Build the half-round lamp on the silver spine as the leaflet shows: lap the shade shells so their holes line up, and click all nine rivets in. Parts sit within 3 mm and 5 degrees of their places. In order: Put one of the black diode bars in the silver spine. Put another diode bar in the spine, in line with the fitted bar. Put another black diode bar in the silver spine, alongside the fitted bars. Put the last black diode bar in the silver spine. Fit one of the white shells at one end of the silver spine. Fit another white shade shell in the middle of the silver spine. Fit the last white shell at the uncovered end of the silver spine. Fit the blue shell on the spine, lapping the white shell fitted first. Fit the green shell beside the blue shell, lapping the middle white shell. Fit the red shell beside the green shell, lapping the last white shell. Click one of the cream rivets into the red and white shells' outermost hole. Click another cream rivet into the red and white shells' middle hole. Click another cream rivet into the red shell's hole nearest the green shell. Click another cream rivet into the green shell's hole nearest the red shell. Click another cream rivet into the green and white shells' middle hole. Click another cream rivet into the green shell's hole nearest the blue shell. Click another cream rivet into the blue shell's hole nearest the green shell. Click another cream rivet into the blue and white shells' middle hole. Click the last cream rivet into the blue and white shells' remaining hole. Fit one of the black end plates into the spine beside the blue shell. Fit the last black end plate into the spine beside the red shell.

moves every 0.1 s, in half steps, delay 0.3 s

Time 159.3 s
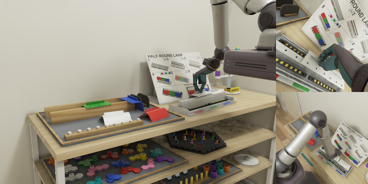C513 R584571582504600502433501574000t515539624i523554625m505553625r490543556l478542551e587435542

R504506501495500505500
R507504503495500505500t500511496m500493496
R506502501
hold
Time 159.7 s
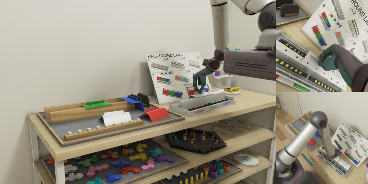C513 R584572582502600500433501574000t515539624i523554625m505553625r490543556l478542551e588436543

hold
hold
hold
hold
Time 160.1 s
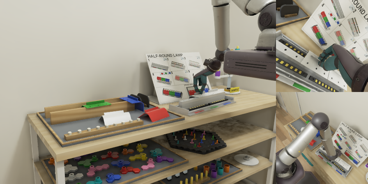C513 R584572583501600499433501574000t515539624i523554625m506553625r490543556l478542551e589436544

hold
R500500498
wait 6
Rt500506498i500498499m500497498
Rt499500500i500499500m500499500
Rt500498500i500502500m500502500
Rt500496500i500504500m500504500
Rt500494500i500507500m500508500r500499502l500499501
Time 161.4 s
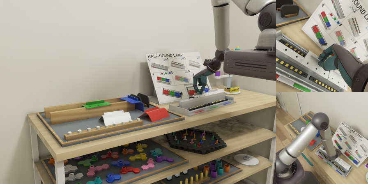C513 R584572582501600499433501574000t515539624i523554625m506553625r490543556l478542551e589437544

Rr500497503l501497503
Rr500498506l500498505
Rr500499504l500499503
Rt501500500r500500503l500500502
